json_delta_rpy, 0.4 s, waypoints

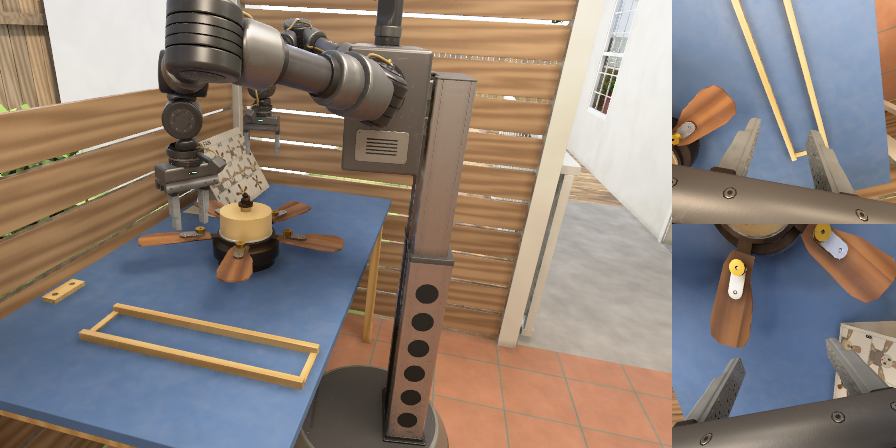R 426 -297 1055, 0 0 -100, 100 3 0, 86. L 425 349 1067, 0 0 -100, 65 76 0, 48. Base. Camera 80 1183 1436, 5 -92 -39, -100 -8 6

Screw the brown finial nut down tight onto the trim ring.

{"right": {"position": {"x": 0.7, "y": -52.1, "z": 10.1}, "rotation": {"roll": -0.1, "pitch": 0.0, "yaw": -0.6}}, "left": {"position": {"x": -0.4, "y": 0.9, "z": -0.1}, "rotation": {"roll": 0.4, "pitch": 0.1, "yaw": -0.1}}, "base": {"forward": 0.1, "left": 0.0, "turn_left": 0.0}}
